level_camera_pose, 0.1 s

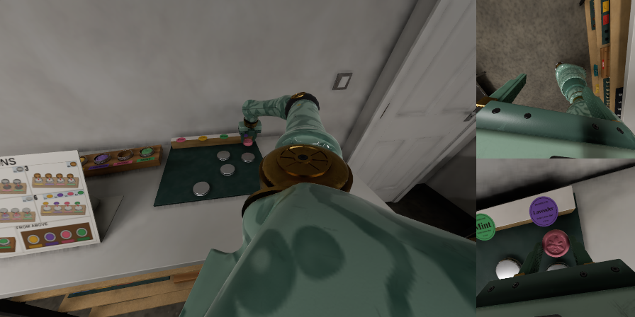R 55 472 745, -5 96 29, 99 0 15, 52. L -393 207 -272, 0 100 0, 34 0 94, 110. Base. Head -70 39. Camera 537, 0 63 78, 100 0 0
R514618436495596529599500515052 L402552182500600500534500594110 B500500500 E500500

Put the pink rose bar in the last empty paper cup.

R514614436495596529599500515049 E501500
